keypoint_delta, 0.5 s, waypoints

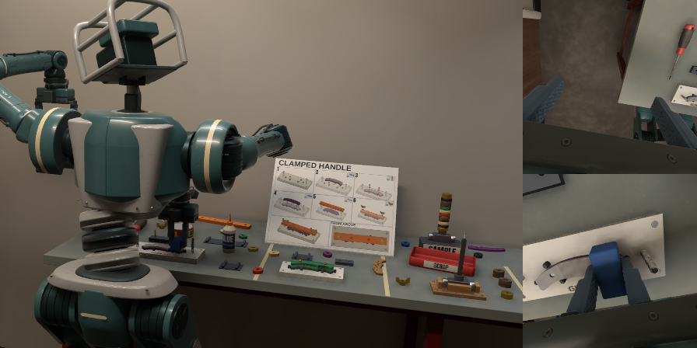R -225 539 1487, -1 100 1, 98 1 -18, 30. L -658 231 1695, 0 100 0, 98 0 -21, 110. Base. Camera 1388, 1 21 98, 100 -5 0

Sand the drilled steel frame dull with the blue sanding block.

R490503504513501496495499499 L499501501500500500500500500 B500500500
